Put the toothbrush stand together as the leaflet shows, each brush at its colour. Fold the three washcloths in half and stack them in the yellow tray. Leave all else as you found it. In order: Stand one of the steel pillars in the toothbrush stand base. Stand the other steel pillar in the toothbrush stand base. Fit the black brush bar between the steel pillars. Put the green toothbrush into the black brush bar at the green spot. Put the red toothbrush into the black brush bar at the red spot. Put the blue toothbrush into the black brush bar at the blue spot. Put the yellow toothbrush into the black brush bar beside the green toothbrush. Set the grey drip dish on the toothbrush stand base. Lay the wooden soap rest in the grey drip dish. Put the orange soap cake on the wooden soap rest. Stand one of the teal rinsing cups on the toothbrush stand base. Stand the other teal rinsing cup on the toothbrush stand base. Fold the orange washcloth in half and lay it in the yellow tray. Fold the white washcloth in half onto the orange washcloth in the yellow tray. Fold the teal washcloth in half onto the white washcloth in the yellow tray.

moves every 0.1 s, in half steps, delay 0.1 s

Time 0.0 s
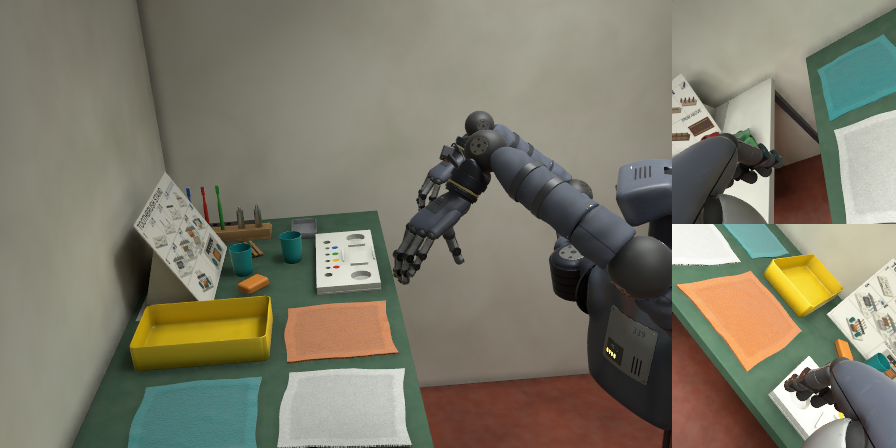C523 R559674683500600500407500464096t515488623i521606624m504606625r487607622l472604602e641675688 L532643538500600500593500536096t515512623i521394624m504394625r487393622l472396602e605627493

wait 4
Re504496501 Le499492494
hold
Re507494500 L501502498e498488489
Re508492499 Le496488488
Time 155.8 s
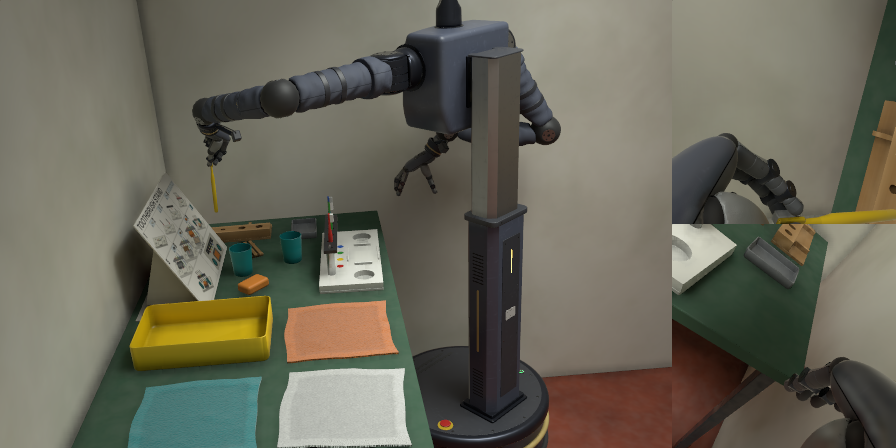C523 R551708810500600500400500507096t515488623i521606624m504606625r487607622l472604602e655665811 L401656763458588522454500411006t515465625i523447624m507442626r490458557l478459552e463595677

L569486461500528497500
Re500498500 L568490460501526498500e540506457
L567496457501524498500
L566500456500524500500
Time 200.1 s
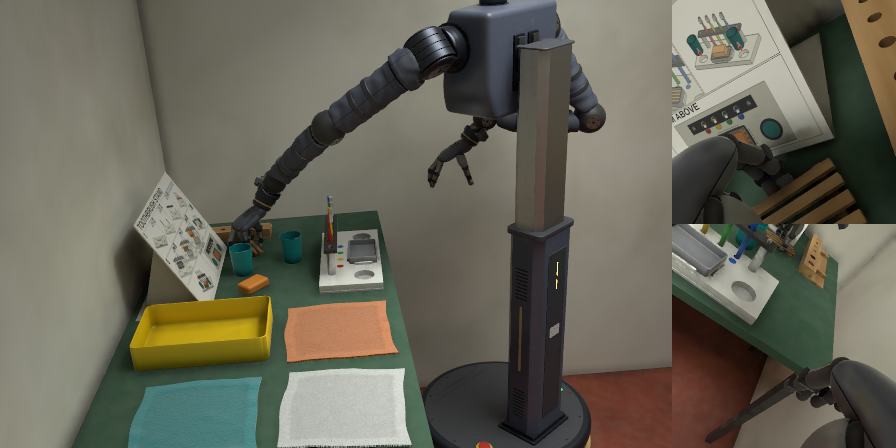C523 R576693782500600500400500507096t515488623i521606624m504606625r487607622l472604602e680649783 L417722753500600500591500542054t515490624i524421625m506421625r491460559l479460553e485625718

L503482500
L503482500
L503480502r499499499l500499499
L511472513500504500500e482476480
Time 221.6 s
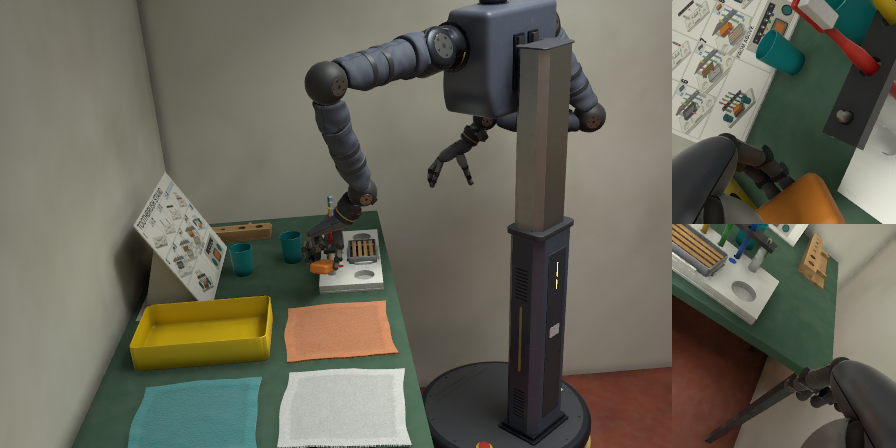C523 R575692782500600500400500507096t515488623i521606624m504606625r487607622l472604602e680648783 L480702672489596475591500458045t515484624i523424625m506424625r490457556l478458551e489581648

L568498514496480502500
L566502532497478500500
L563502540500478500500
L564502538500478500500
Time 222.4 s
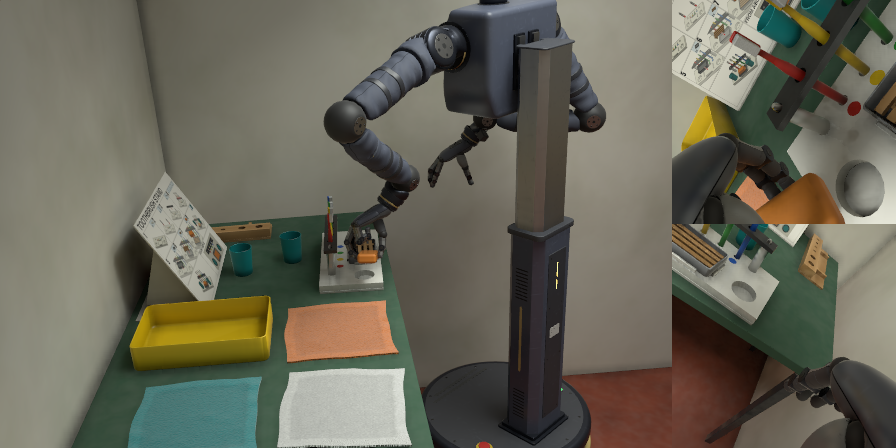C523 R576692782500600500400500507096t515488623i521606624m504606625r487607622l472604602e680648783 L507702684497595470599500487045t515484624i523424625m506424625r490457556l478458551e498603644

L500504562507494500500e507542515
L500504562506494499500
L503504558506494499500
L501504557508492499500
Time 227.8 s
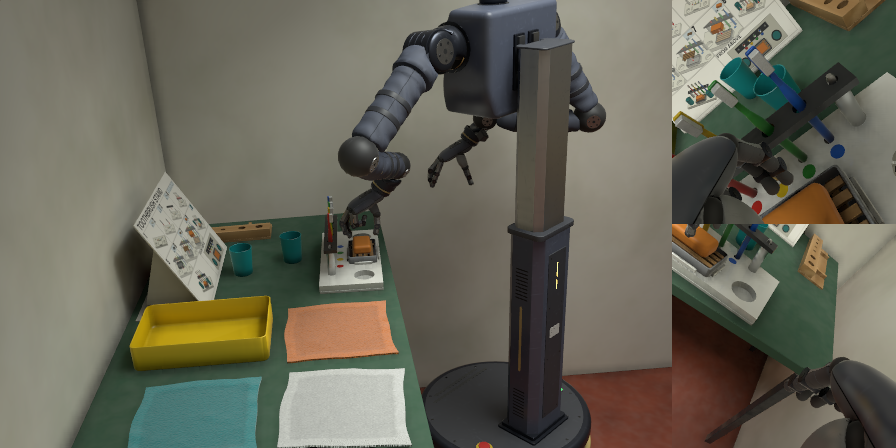C523 R576692782500600500400500507096t515488623i521606624m504606625r487607622l472604602e680648783 L505704727500600500600500500064t515492625i524413626m506414625r490460566l478460559e504627654

L511494571m500493500e508546550
L505494580500502500500e505546562
L498492592500504500500
L496492598
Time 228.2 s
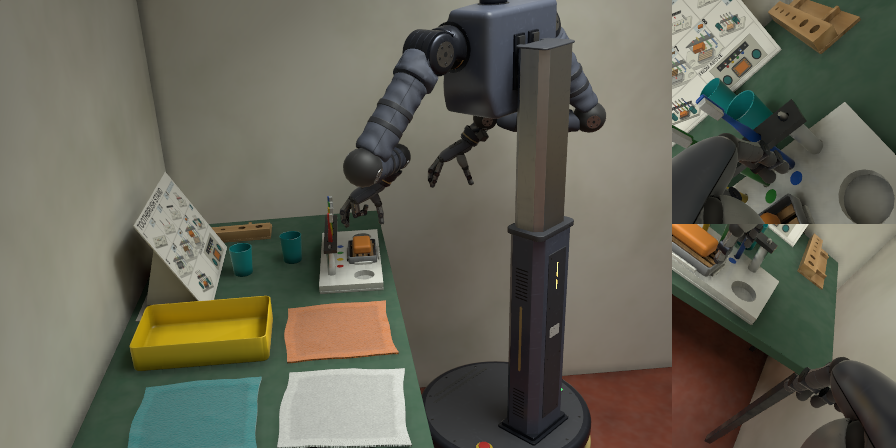C523 R576692782500600500400500507096t515488623i521606624m504606625r487607622l472604602e680648783 L506703744500600500600500498085t515503624i524403626m506403625r490460566l478460559e506637666

L495492600500504500500
L495492600
L492492595500502500500e501522584
L466488572501504498500
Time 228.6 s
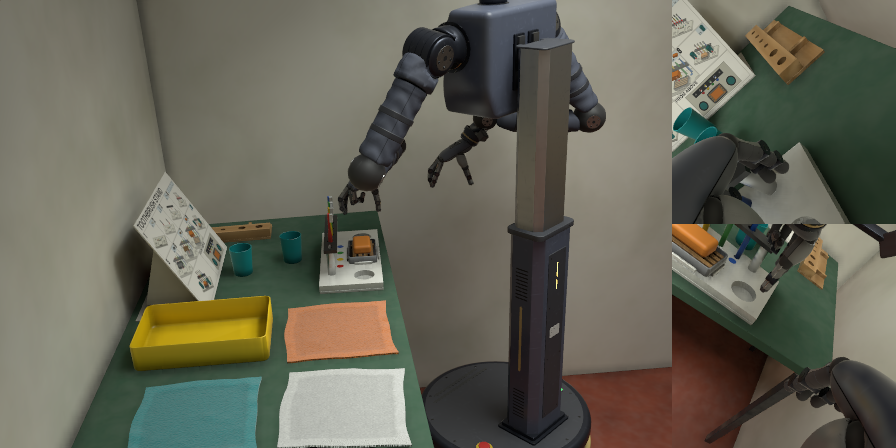C523 R576692782500600500400500507096t515488623i521606624m504606625r487607622l472604602e680648783 L505701766500600500600500496085t515503624i524403626m506403625r490460566l478460559e509647684

L439486545503506500500
L425484530502504501500
L423484529500504500500
L425484530500504500500
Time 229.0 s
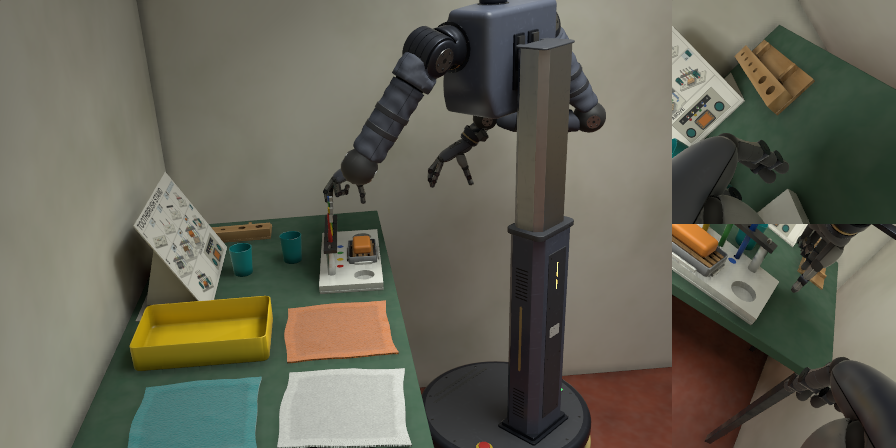C523 R575692782500600500400500507096t515488623i521606624m504606625r487607622l472604602e680648783 L490698777500600500600500492085t515503624i524403626m506403625r490460566l478460559e503645694

L427484527502506501500e468478514
L432488499e468474487
L437494465500504500500e472470460
L439498447500504500500
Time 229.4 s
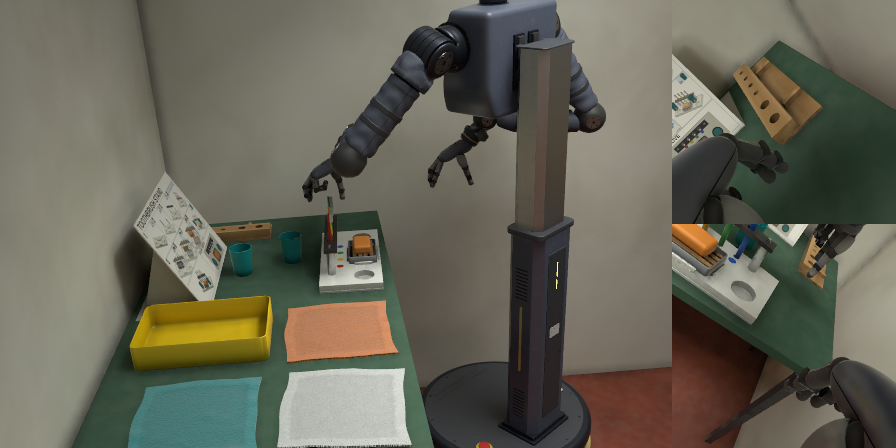C523 R576693782500600500400500507096t515488623i521606624m504606625r487607622l472604602e680648783 L475696777500600500599500489085t515503624i524403626m506403625r490460566l478460559e497639692

L441496445500506500500
L442496447
L440496450500504500500
L440498450500504500500
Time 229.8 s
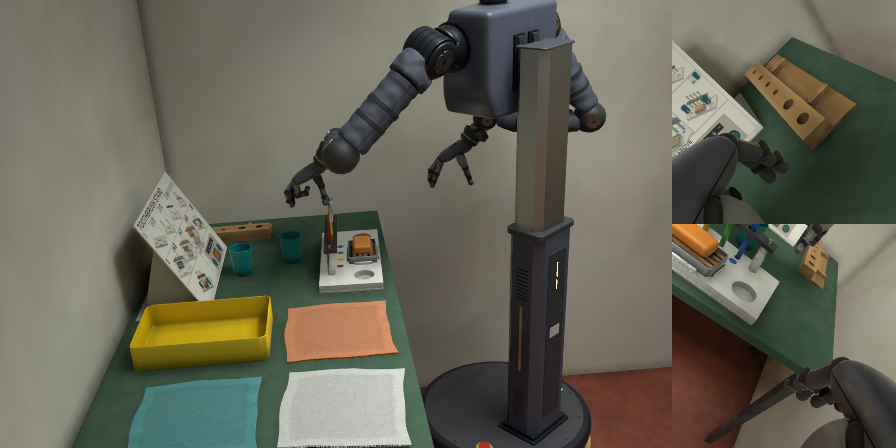C523 R576692782500600500400500507096t515488623i521606624m504606625r487607622l472604602e680648783 L463695766500600500599500486085t515503624i524403626m506403625r490460566l478460559e494634684

L444498448500504500500e482460456
L463502445
L483506441
L492510438
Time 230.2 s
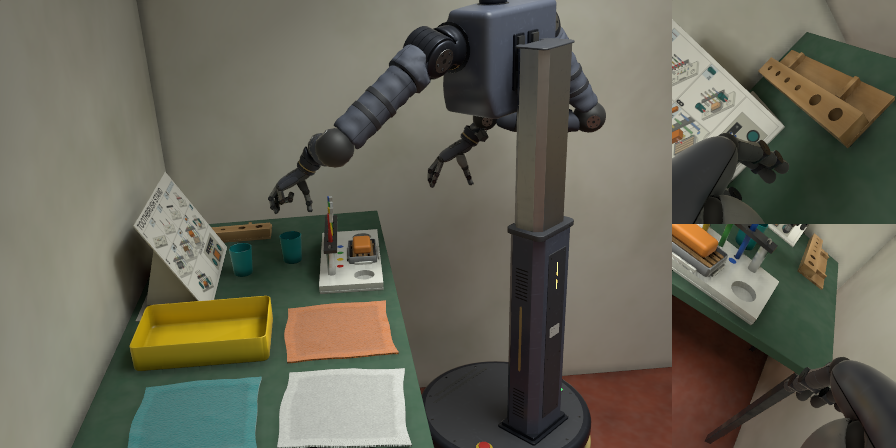C523 R575693782500600500400500507096t515488623i521606624m504606625r487607622l472604602e680648783 L453695755501600500599499483085t515503624i524403626m506403625r490460566l478460559e490626674

L494508439
L494508439
L493510441
L496514458
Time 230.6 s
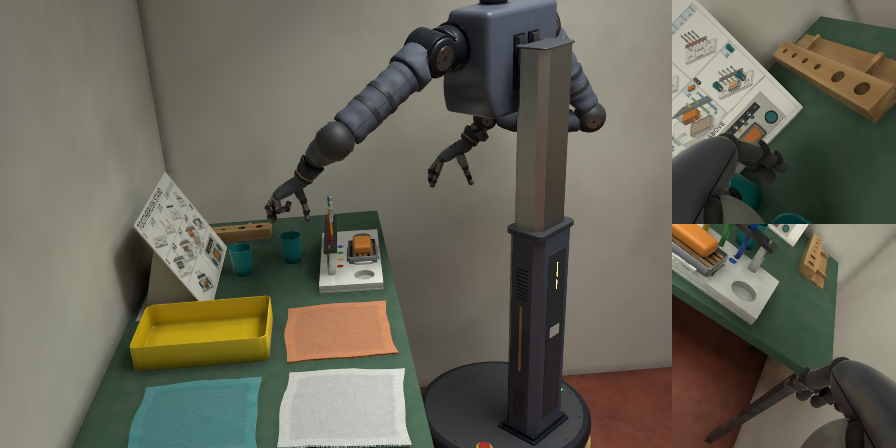C523 R576692782500600500400500507096t515488623i521606624m504606625r487607622l472604602e680648783 L452697741500600500599500483085t515503624i524403626m506403625r490460566l478460559e491620664

L499518474
L500520483
L499520484
L500512490
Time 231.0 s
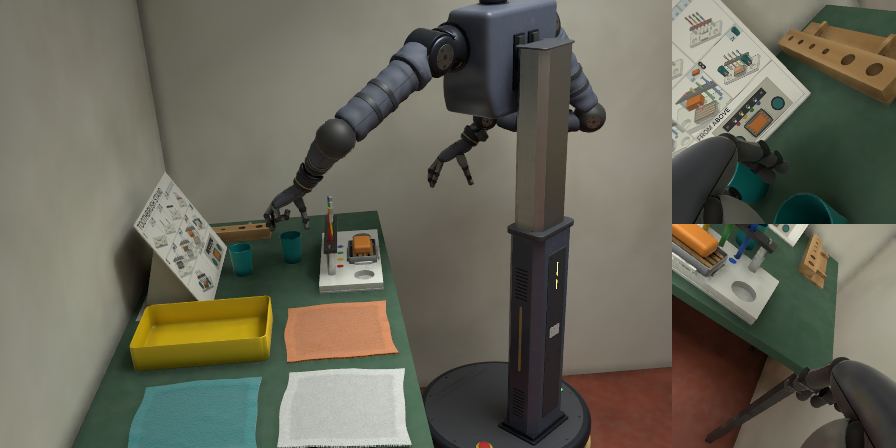C523 R576692782500600500400500507096t515488623i521606624m504606625r487607622l472604602e680648783 L452702735500600500599500483085t515503624i524403626m506403625r490460566l478460559e492617660

hold
hold
hold
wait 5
L500512500t500496500i500502500m500503500
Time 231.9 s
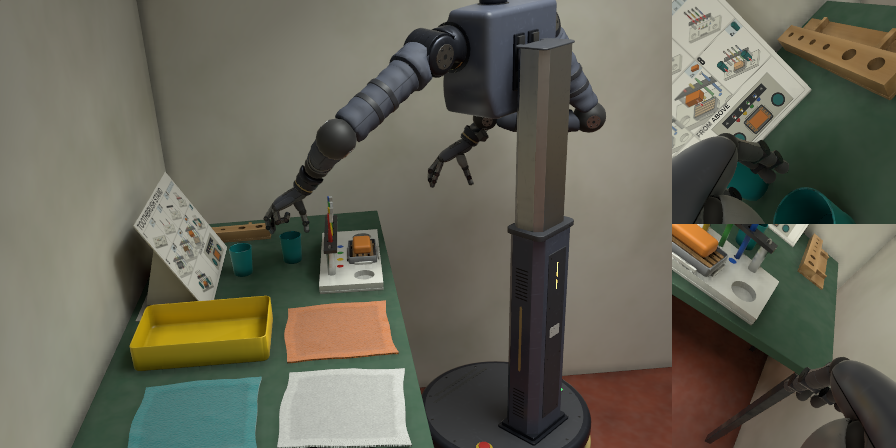C523 R576692782500600500400500507096t515488623i521606624m504606625r487607622l472604602e680648783 L452702734500600500599500483085t515503624i524403626m506403625r490460566l478460559e492617660

L502524501t500495500i500504500m500505500
L502530501m500504500
L500530500t500498500i500501500m500501500
L500526500t500493500i500503500m500503499r500500499l500500499
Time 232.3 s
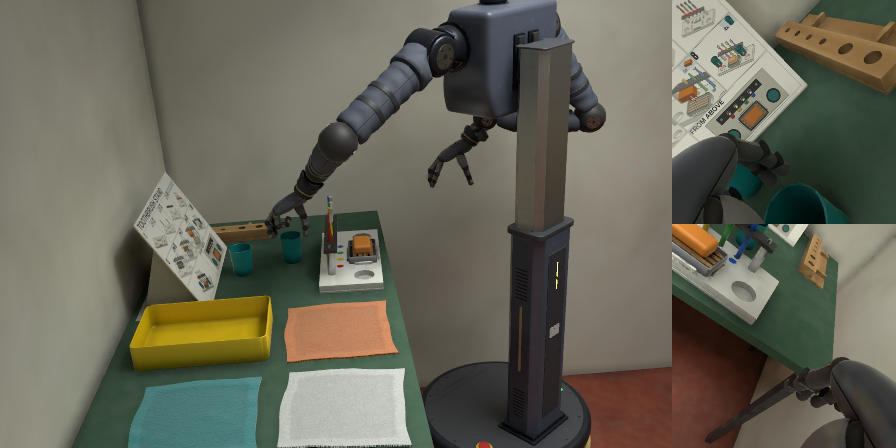C523 R576692782500600500400500507096t515488623i521606624m504606625r487607622l472604602e680648783 L452706735500600500599500483077t515499624i524407626m506407625r490460566l478460559e493620661

L502522501t500501500i500501500m500501500r500500501l500501500
L500512500t500502500
L500504500r500500501
Lm500499500
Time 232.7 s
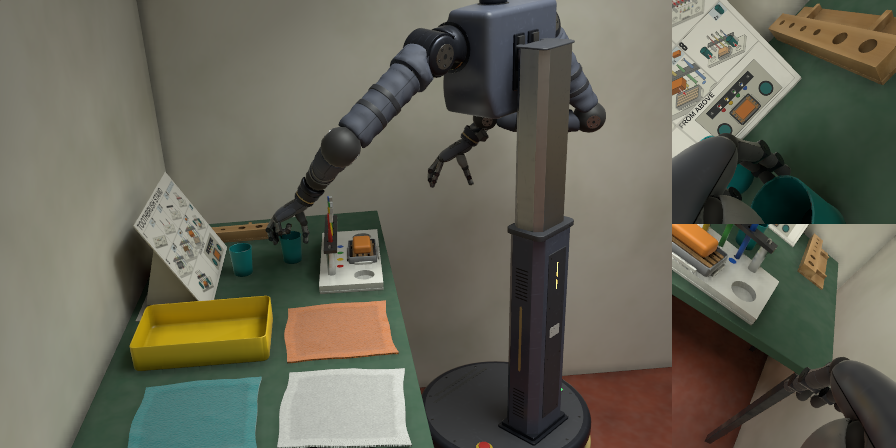C523 R576692782500600500400500507096t515488623i521606624m504606625r487607622l472604602e680648783 L452711735500600500599500483074t515498625i524408626m506408625r490460566l478461559e494623662

hold
Lt500496500i500503500m500504500
Lm500505500
Lt500495500i500504500m500505500
Lt500496500i500504500m500505500
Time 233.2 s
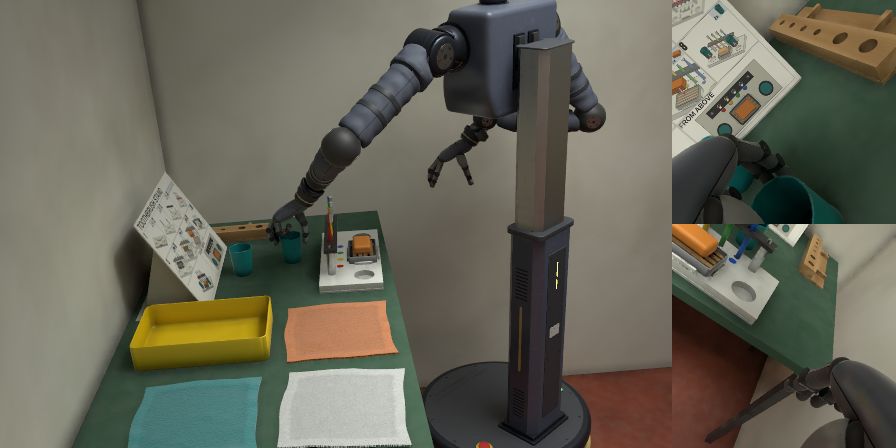C523 R576692782500600500400500507096t515488623i521606624m504606625r487607622l472604602e680648783 L452711735500600500599500483068t515495624i524411626m506412625r490460566l478461559e494623662

Lt500496500m500505500
Lt500496500i500504500m500505500
Lt500496500i500504500m500505500
Lt500496500i500504500m500505500
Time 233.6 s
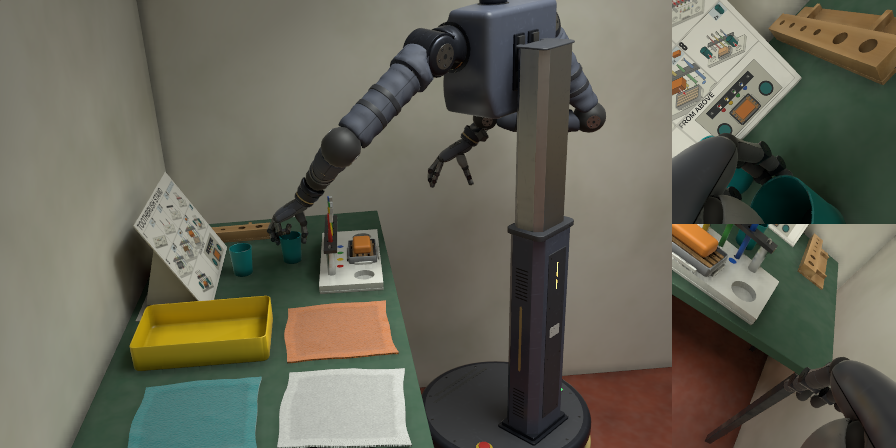C523 R576692782500600500400500507096t515488623i521606624m504606625r487607622l472604602e680648783 L452711735500600500599500483060t515491624i523415626m506417625r490460566l478461559e494623662

Lt500501500i500504500m500500499
Li500504500m500499500
Li500504500
Lt500496500i500501500m500502500r500500499
Lt500491500i500502500m500504500r500500497l501499498
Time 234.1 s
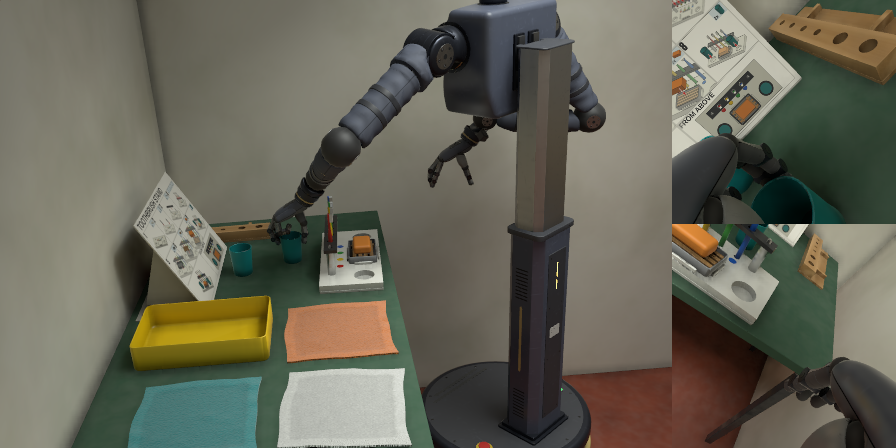C523 R576692782500600500400500507096t515488623i521606624m504606625r487607622l472604602e680648783 L452711735500600500599500483059t515493624i524420626m506417625r490460566l478461559e494623662

Lt500489499m500505499l501499497
Li500504499r500500497
Li499505499m500505499r500500497l501500498
Lr500500497l501500498
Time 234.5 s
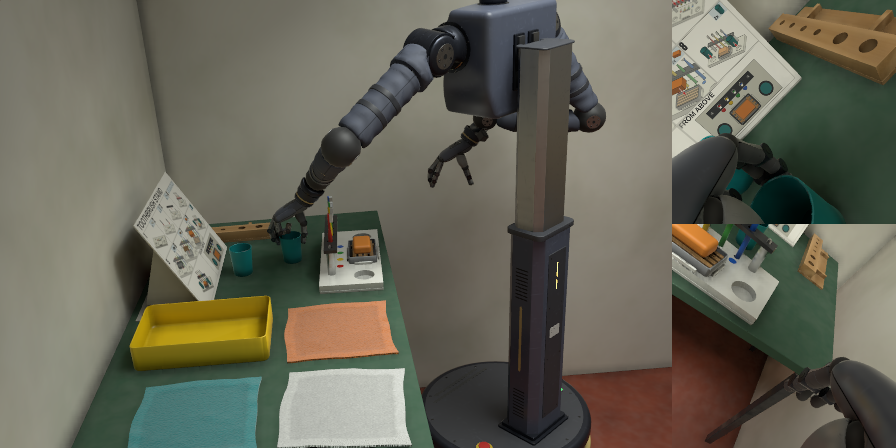C523 R576692782500600500400500507096t515488623i521606624m504606625r487607622l472604602e680648783 L452711735500600500599500483056t515490624i524419625m506419625r490460563l479460557e494623662

Lt501491500r500500497l500500498
hold
L500498500i500505500r500500497l500500498e494494501
L500486500
L500472500r500499498l500499498
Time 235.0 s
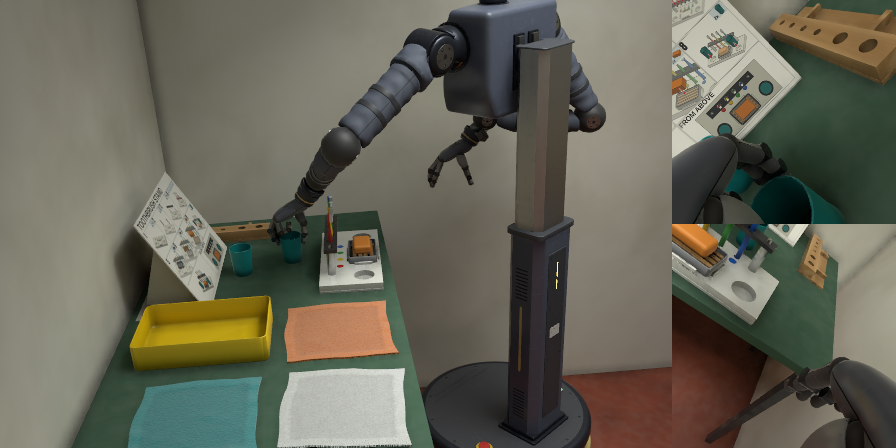C523 R576693782500600500400500507096t515488623i521606624m504606625r487607622l472604602e680648783 L452710735500600500599500483056t515490624i524419625m506419625r490460559l479460553e493621662

L500464500
L502464504500502500500
L504470522r499499499l500499499
L504474542
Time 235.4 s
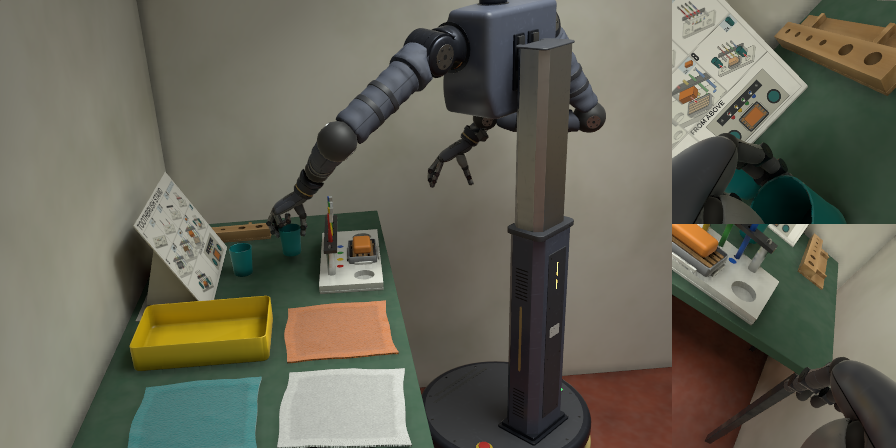C523 R576692782500600500400500507096t515488623i521606624m504606625r487607622l472604602e680648783 L452703735500600500598500483056t515490624i524419626m506419625r490459558l478459552e492618661

L506478551
L505478552r500499499
L507484559500502500500
L509492563
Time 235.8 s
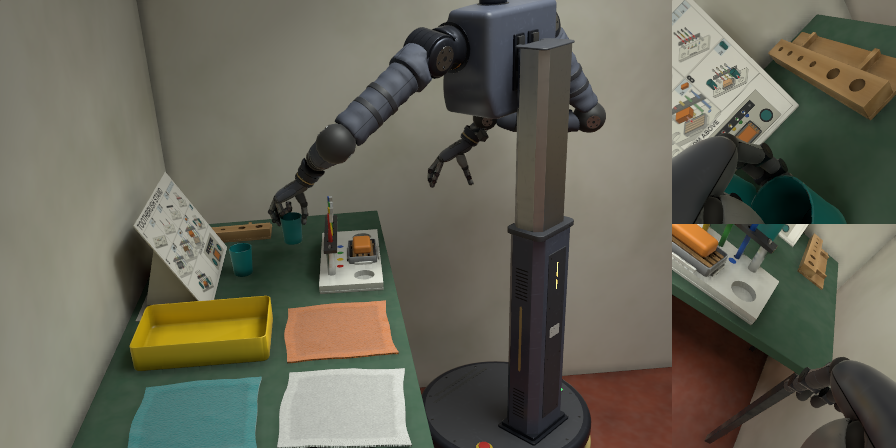C523 R575692782500600500400500507096t515488623i521606624m504606625r487607622l472604602e680648783 L453698746500600500598500483056t515490624i524419626m506419625r490458556l478459551e491623668

L508496565500504500500
L507496566500506500500
L507496566e497522552
L512496563502504501500e498520550
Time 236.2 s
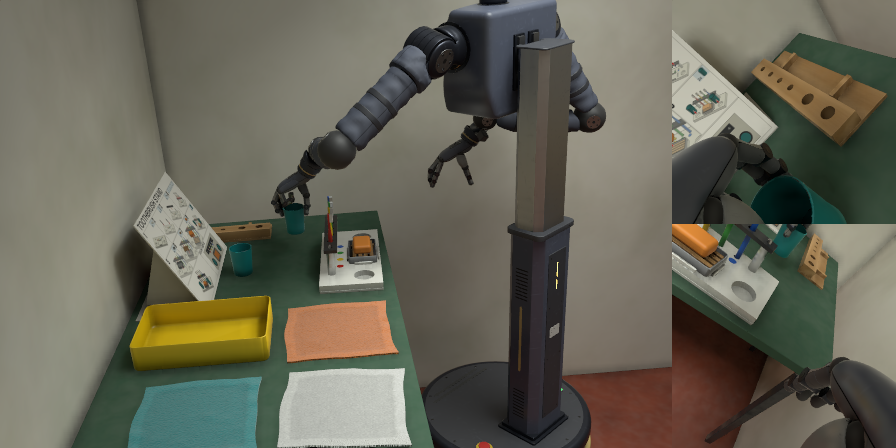C523 R576692782500600500400500507096t515488623i521606624m504606625r487607622l472604602e680648783 L454697759500600500598500480056t515490624i524419626m506419625r490458556l478459551e492629676

L535498552502508501500e504518535
L558500539500510500500
L569498534500510500500
L571498535500512500500
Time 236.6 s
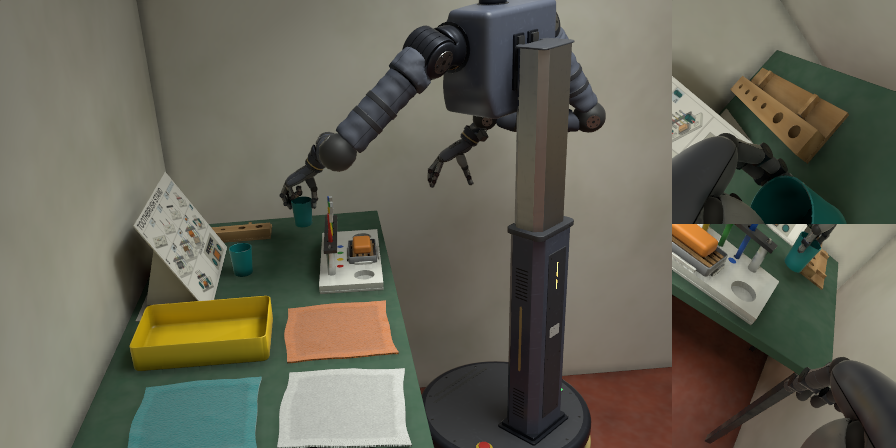C523 R575693782500600500400500507096t515488623i521606624m504606625r487607622l472604602e680648783 L461697770500600500597500475056t515490624i524419626m506419625r490458556l478459551e492633684

L571500535500512500500
L570502530500510500500
L567504509500510500500e512512504
L569506485500510500500e509506484
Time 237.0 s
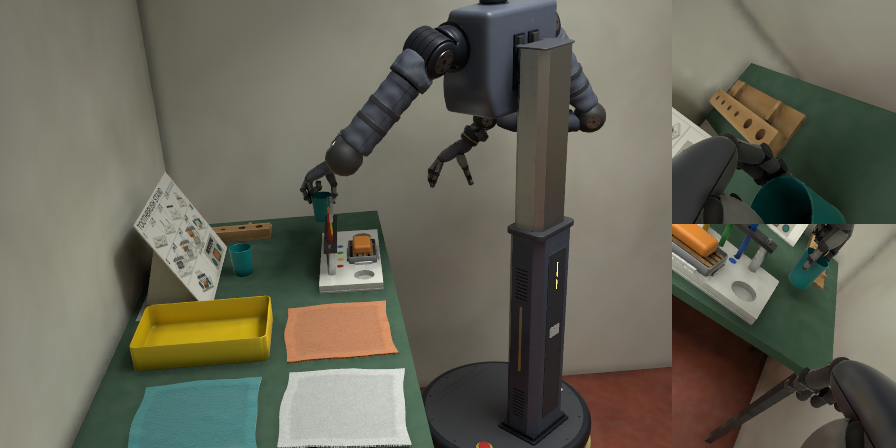C523 R576693782500600500400500507096t515488623i521606624m504606625r487607622l472604602e680648783 L478697778500600500594500466056t515490624i524419626m506419625r490458556l478459551e497638688

L569506473500508500500
L568506470501508498500
L567504472501510498500
L564506472498510499500
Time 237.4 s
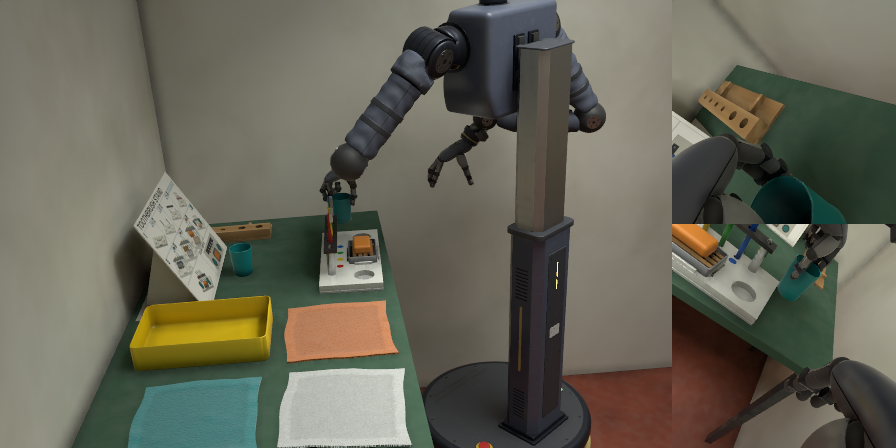C523 R576692782500600500400500507096t515488623i521606624m504606625r487607622l472604602e680649783 L493698773500600501591500460056t515490624i524419626m506419625r490458556l478459551e500640682

L545510464498508499500
L526512453500506500500
L517512446500504500500e495478455
L513512448500504500500
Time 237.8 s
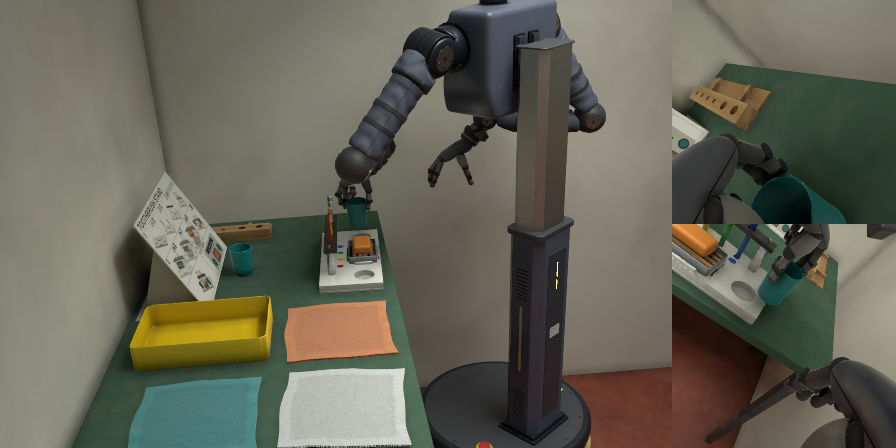C523 R576693782500600500400500507096t515488623i521606624m504606625r487607622l472604602e680649783 L502700764500600500589500455056t515490624i524419626m506419625r490458556l478459551e501638674

L507510463
L503508478
L501506488
L501506488
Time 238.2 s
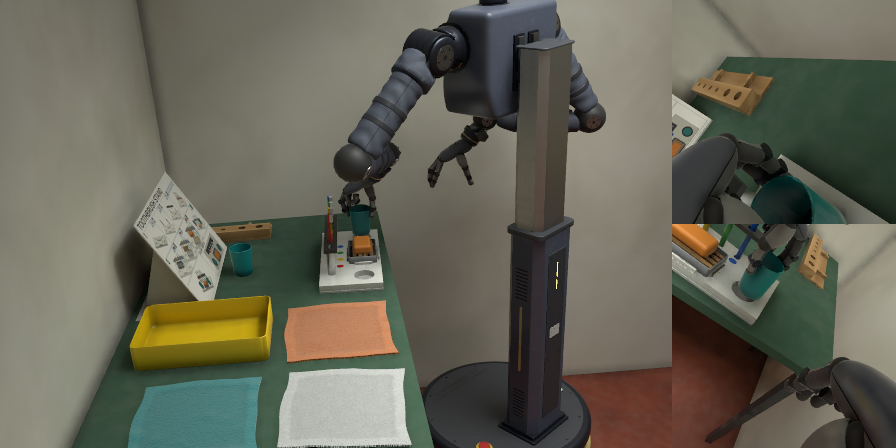C523 R576692782500600500400500507096t515488623i521606624m504606625r487607622l472604602e680649783 L503702757500600500588500453056t515490624i524419626m506419625r490458556l478459551e501635670

hold
hold
L500500500
hold
